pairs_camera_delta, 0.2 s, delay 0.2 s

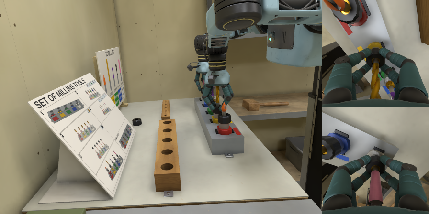R 217 -91 1127, 9 95 30, -39 -24 89, 16, tips 19 -16 130, 19 16 130, -19 18 130, -19 -16 130. L 208 -4 840, 9 95 29, -88 -6 47, 15, tips 20 15 129, 19 -16 130, -19 -16 130, -19 18 131. Base. Camera 376, -9 -95 -29

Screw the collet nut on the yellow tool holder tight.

R: position x=+0 y=-1 z=+0 rotation rx=+0.1 ry=+1.9 rz=+0.5 grip=-4 thumb thumb_x=+0 thumb_y=-1 thumb_z=+0 index index_x=+0 index_y=+1 index_z=+0 middle middle_x=+0 middle_y=+1 middle_z=+0 ring ring_x=+0 ring_y=-1 ring_z=+0 | L: position x=+0 y=+0 z=+1 rotation rx=+0.1 ry=+1.1 rz=+0.3 grip=-4 thumb thumb_x=+0 thumb_y=+1 thumb_z=+0 index index_x=+0 index_y=-1 index_z=+0 middle middle_x=+0 middle_y=-1 middle_z=+0 ring ring_x=+0 ring_y=+1 ring_z=+0 | base forward=+0 left=+0 turn_left=+0.0
